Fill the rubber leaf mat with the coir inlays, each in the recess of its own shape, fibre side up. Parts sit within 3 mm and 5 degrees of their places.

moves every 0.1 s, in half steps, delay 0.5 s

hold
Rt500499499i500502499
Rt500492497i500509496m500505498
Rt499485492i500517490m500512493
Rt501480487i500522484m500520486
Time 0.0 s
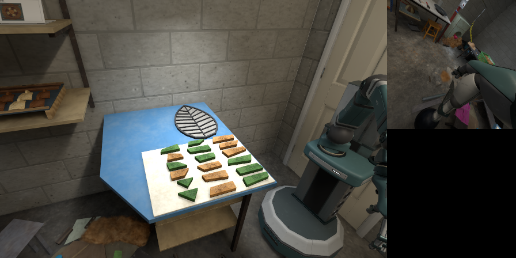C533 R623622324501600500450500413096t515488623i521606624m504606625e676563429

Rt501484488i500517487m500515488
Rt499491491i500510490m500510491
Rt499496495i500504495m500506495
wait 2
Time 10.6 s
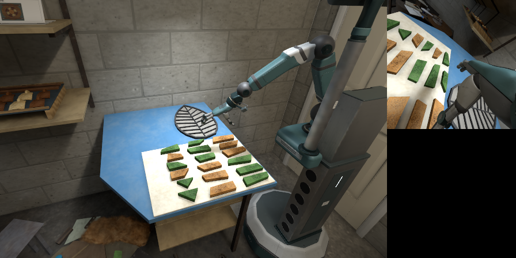C533 R538641469500600503400500496096t515464607i521629607m504630608e638536472

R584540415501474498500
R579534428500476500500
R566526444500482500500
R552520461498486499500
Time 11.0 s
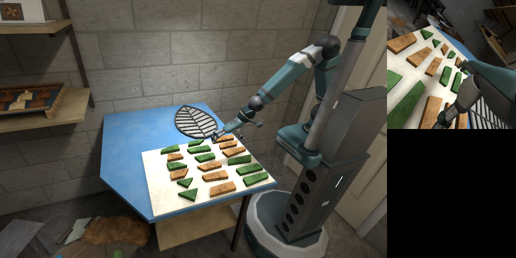C533 R552651448498600504403499477096t515464607i521629607m504630608e640535467

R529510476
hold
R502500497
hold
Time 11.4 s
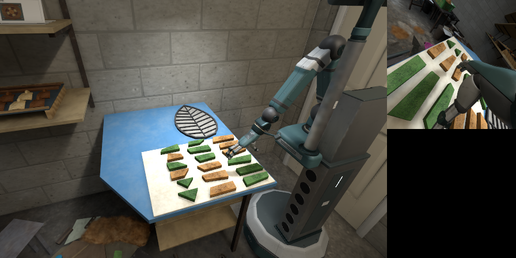C533 R568658434497600505408500461096t515464607i521629607m504630608e643534463

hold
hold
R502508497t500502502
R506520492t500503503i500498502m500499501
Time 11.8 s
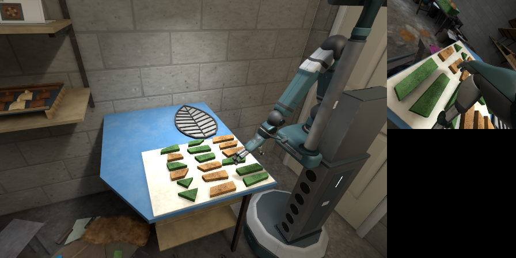C533 R572660431498600504409500458096t515464607i521629607m504630608e644534462

R507530490498500499500i500496504m500496504
R506534492t500501500i500499500m500499500
R505534493t500504502i500498501m500498500
R502534497t501500500m500499500
R501528498t500501501i500498502m500498502
R500522500500500500500t500503502i500496503m500498502
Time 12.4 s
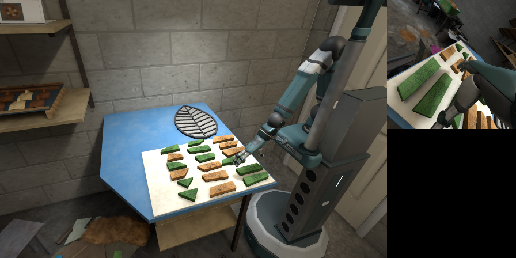C533 R573663430498600504409500458096t515466609i521628609m504629610e641535461

Rt500505503i500495503m500497502
Rt500499500i500502499m500501500
Rt500500501i500501500m500501500
Rt500502503i500493507m500491508
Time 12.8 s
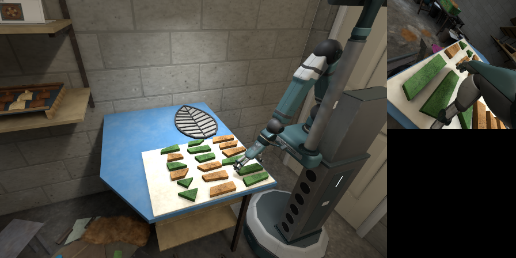C533 R573670429499600503409500458096t515468610i521626610m504627611e634538458

Rt500509507i500489509m500489509
Rt500510506i500487509m500488509
Rt500507504i500498501m500494504
Rt500499499i500494502m500499499
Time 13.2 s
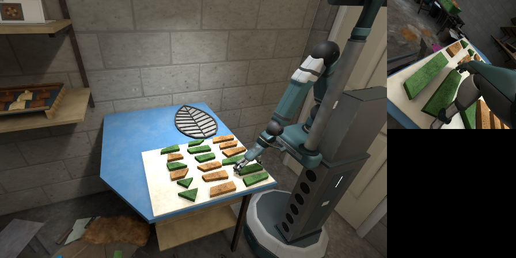C533 R573672429499600503409500458096t515470612i521625611m504626612e633539457

Rt500500499i500491503m500498499
R502502501t500503501i500489505m500497500
Rt500506502i500492503m500498500
Rt500505502
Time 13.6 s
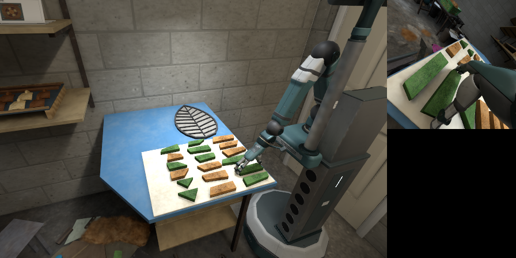C533 R573671429498600503409500458096t515475616i521618618m504616621e633539457

Rt499503501
Ri500490504m500497501
Rm500496501
hold
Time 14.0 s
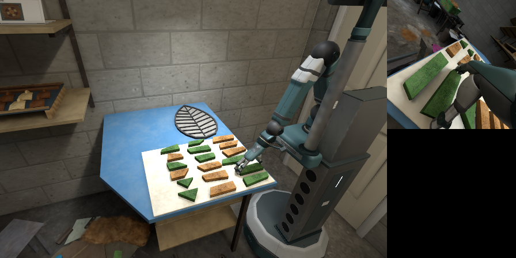C533 R573672429498600503409500458096t516476616i521616618m504616620e633539457

R500490500
R498472499
R489460502
R472456505500504500500
R448466508500508500500
R422480514500510500500
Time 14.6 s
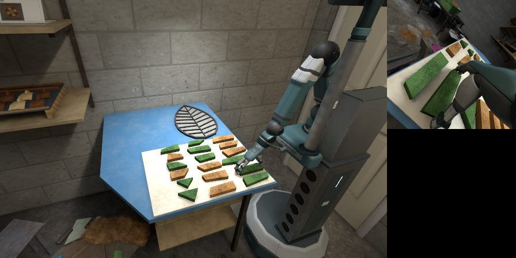C533 R573671429499600503409500458096t516477617i521617618m504616619e634539458

R407492521500514500500
R400496528499514502500
R401498534499514502500
R402500539499514502500
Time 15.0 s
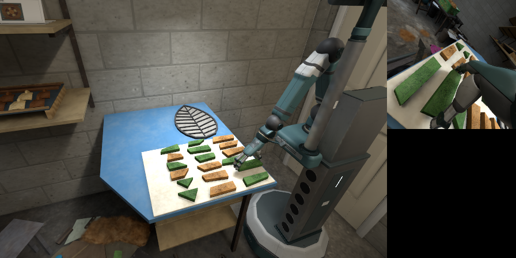C533 R568663430499600503408500460096t516477617i521617618m504616619e638536460

R407500543499514502500
R414500543499514502500
R431500540499512502500
R451502532501508503500
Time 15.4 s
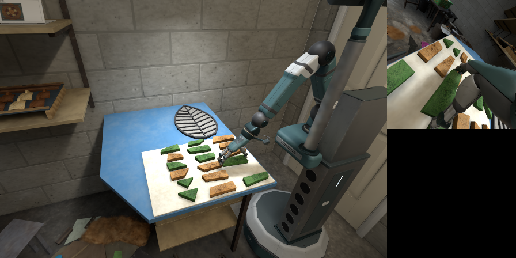C533 R548662435499600503405500469096t516477617i521617618m504616619e628541461

R471500521501504503500t498501500m501496501
R487500508
hold
hold
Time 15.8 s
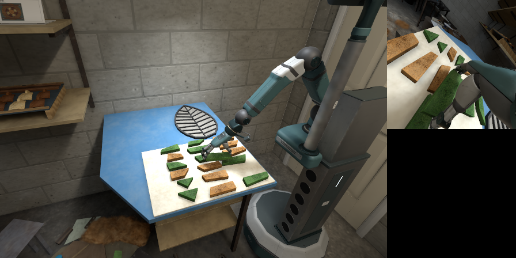C533 R530662443499600502402500479096t516477617i521617618m504616619e619547463

hold
hold
B501500500
B507500500
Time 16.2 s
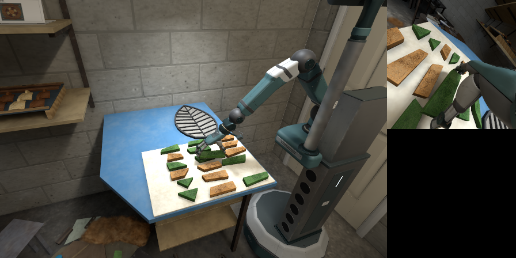C533 R526662445498600502402499481096t515476616i522616618m505616619e617549464

B519500501
B533500503
B545500505
B554500507
Rt500501500i499491504m500496501 B560501507
B564501508
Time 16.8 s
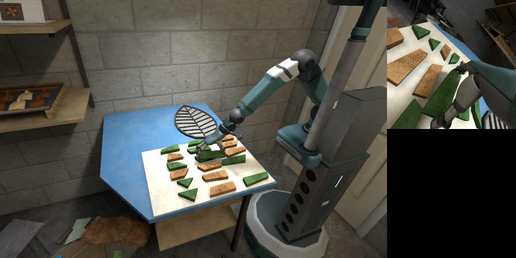C533 R526662447498600502402499481096t515476616i522616618m505616619e616548467

B565500506
B561500505
B555500506
B545500506
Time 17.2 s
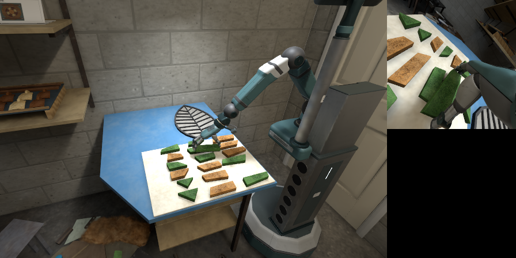C533 R519662463498600502402499479096t515476616i522616618m505616619e609548486

B534500504
B521500503
B510500501
B510500499
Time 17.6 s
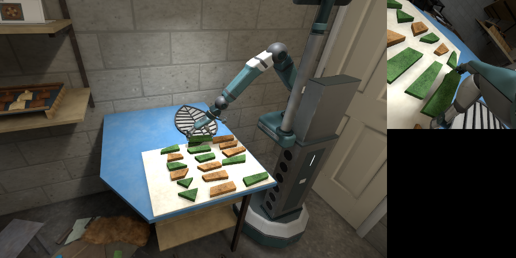C533 R510662485498600502403499477096t516476616i521617618m505616620e600548509

B520500497
B535500496
B547500494
B556500493
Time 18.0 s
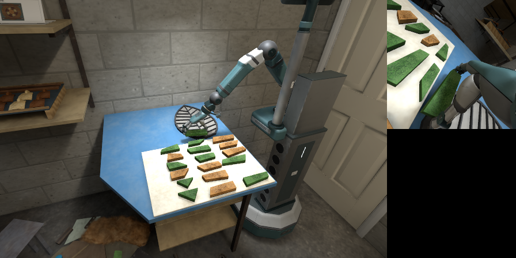C533 R506662496498600502403499476096t516476616i521617618m505616620e596548518

B562500493
B564500493
B564500493
B560500493
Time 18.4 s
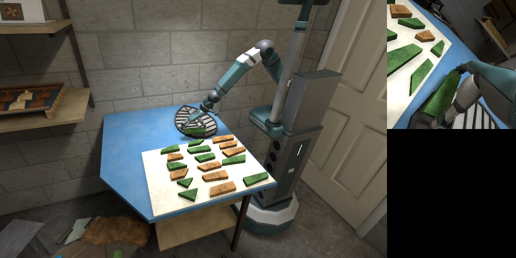C533 R502662506498600502403499477096t516476616i521617618m505616620e591548531

B553500493
Rt498502501 B542500494
B530500496
B517500498
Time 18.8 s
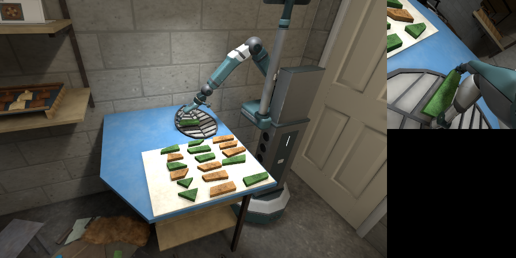C533 R493662533498600502402499479096t516476616i521617618m505616620e582548556

hold
hold
hold
hold
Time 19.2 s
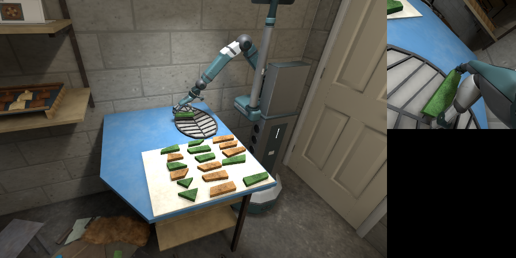C533 R486662555498600502402499481096t515476616i521617618m505616620e576548575

hold
R506500485497500501500 B500500500
R510500468494500501500
R516502455493500500500
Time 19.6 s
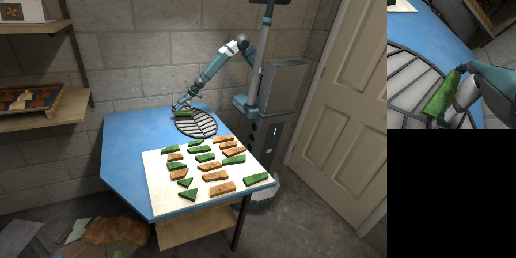C533 R485662558498600502402499481096t515477617i522617618m505616619e576548576

R517506451490502500500
R515514461t500502500m500496501
R508522479496500499500
R504516491
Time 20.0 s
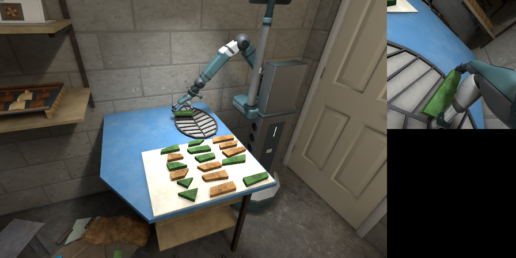C533 R486663556498600501402498481096t515477617i522617618m505616619e576548575

hold
hold
hold
hold
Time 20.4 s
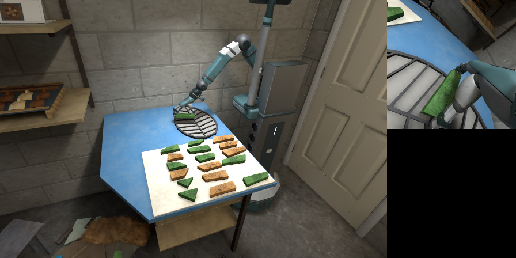C533 R489665548498600496402497482096t516477616i521617618m504616620e576549572

R503506499
R504512498500498500500
R504518498
R503520499
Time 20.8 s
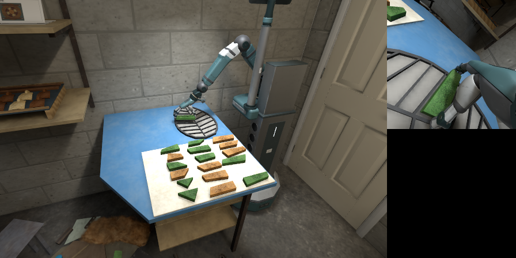C533 R489666547498600495402497482096t516477616i521617618m504616620e575549572

R502518501
R500516500t497503502i500494503m500497501
Rt499500500i500498501m500499500
Rt500499499i500501499m500501499
Rt503497498i500503498m500503498
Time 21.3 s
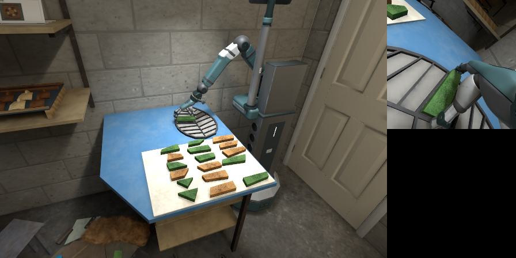C533 R489669546498600496402497481096t516477616i521617618m504616620e574551571

Rt500496498i500502498m500503498
Rt500497498m500502498
Rt500500499i500502498
Rt500501500m500501499
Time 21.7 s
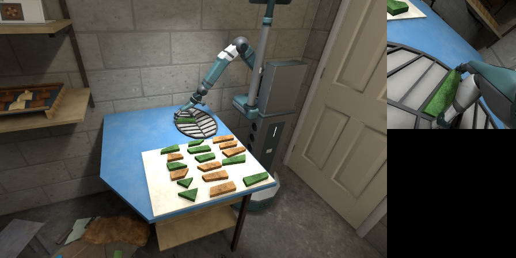C533 R489671546498600496402498481096t515476617i521618618m504616619e573552571

Rt499499500i500500499
R500492500
R500482500
R500470500
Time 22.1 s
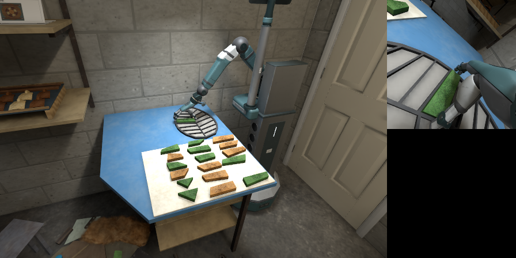C533 R489671546498600496402497481096t516474615i521621615m504620617e573552571

R502466501i500500501
R502472501
R500480500
R500490500
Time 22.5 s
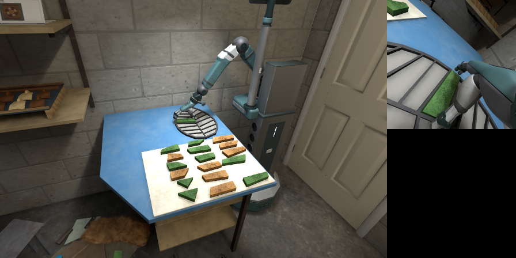C533 R489670546498600496402497481096t515473615i521621614m504620616e574551571

hold
hold
hold
B497500500
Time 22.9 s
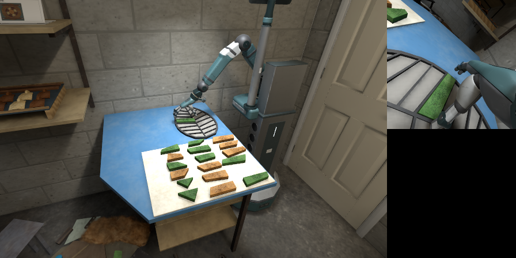C533 R490664546498600496402497481096t515473615i521621615m504620616e577548572

B487500500
B473500500
B459500500
B448500500
B440500500
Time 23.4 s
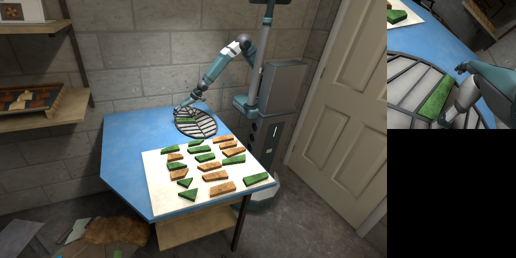C533 R490664546498600496402497481096t515473615i521621615m504620616e577548572

B437500500
B438500500
B442500500
B449500499
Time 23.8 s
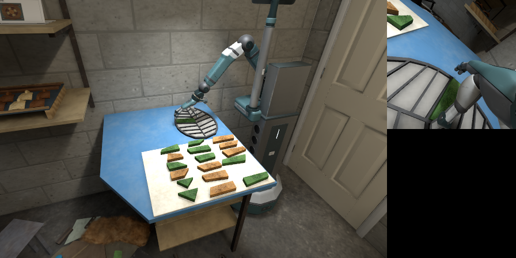C533 R494664535498600496402497481096t515473615i521621615m504620616e582548557

B460500499
B473500500
R499500504500500500500 B488500500
hold
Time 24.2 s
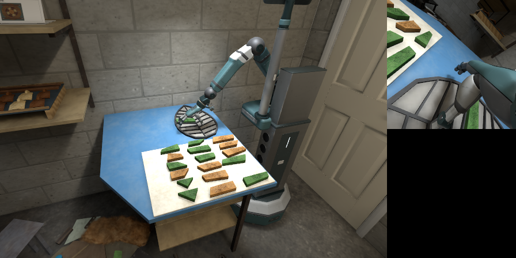C533 R502664510498600496402497481096t515473615i521621615m504620616e590548533

hold
R486498485502496501500t500506504i500488508m500490507 B499500500
R472498466504490501500t500513508i500486509m500489508
R456498448506484502500i500484508m500488507
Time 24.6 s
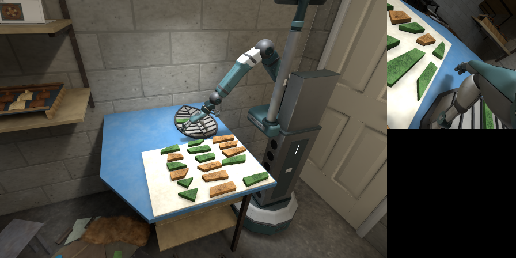C533 R507664496498600496402497481096t515473615i521621615m504620616e594548521

R446498433506480502500i500484504m500487504
R443496421508478503500t500513503i500488502m500487502
R444496412509476504500t500513502i500494500m500494500
R448496410509476504500i500498500m500496500
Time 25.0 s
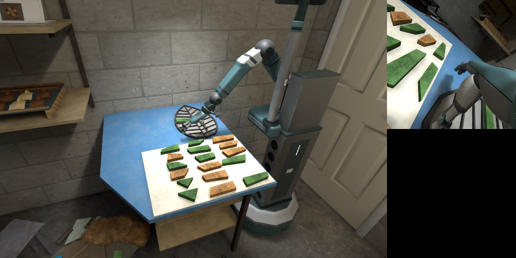C533 R505663494498600497402497479096t515476617i521616620m504616620e593550520

R453496406509476504500t500502500m500496500
R460496404508474506500t500502500i500499500m500499500
R465496400508474506500t500507501i500496500m500499500
R473496399508474506500t500501500i500500499m500499500
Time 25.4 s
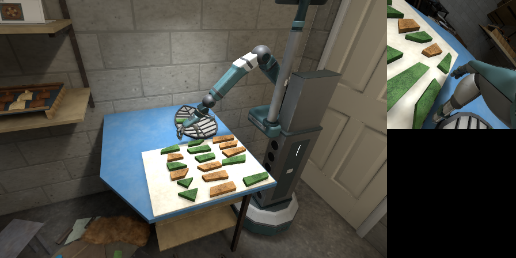C533 R494663480497600502406498465091t515491624i521596626m504600626e586558513

R480496396508474506500i500501500
R489496400508474506500
R494496411508476506500
R500496434505482506500
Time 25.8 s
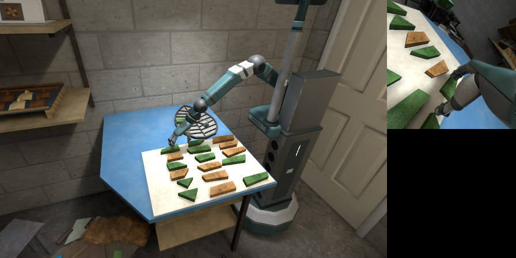C533 R484662461493599508414498448082t515498624i521595626m504597625e580569504

R502498455502488504500
R503498475502494501500
R502500487
hold
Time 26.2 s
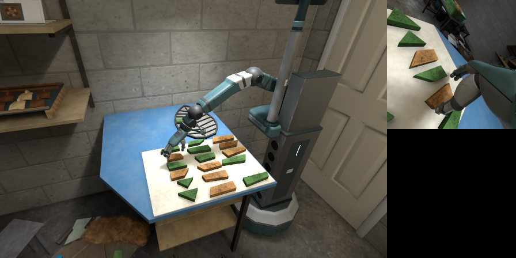C533 R480661440488598513426500433081t515499624i521595625m504596625e578581495

R501500498499500502500
hold
hold
R500508500
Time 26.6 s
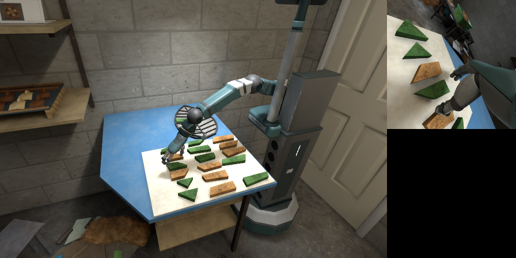C533 R479661432485598515431501427081t515499624i521595626m504596625e577586492

R500520500
R500532500
R500534500502498501500
R502530501
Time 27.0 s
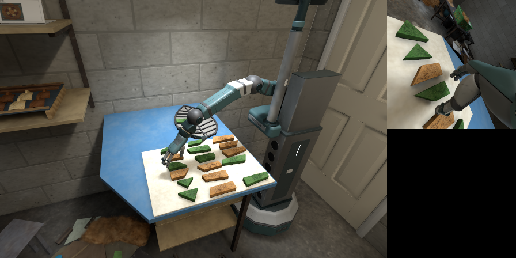C533 R479661431485598514431500427081t515499624i521595626m504596625e577586492

R503522499
hold
R500502500
Rt500507500i500495500m500494500
